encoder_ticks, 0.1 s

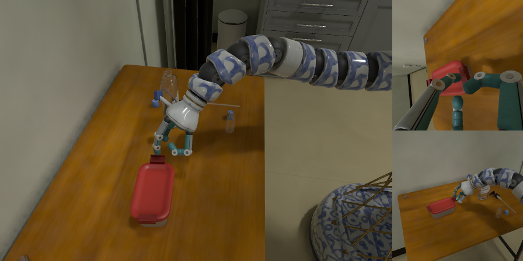R joints -63 19 30 11 48 -24 162, 925 248 108, 51 49 -71, -57 -43 -70, 9, tips 0 0 147, 16 9 109, -16 9 108. Torso joints 437. Camera 747 737 695, 11 -70 -71, -99 -16 0
1329,2262,2392,2175,2599,1778,3897,9,0,0,147,16,9,109,-16,9,108,437

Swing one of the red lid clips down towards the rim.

1331,2264,2388,2173,2595,1779,3891,9,0,0,147,16,9,109,-17,10,109,437
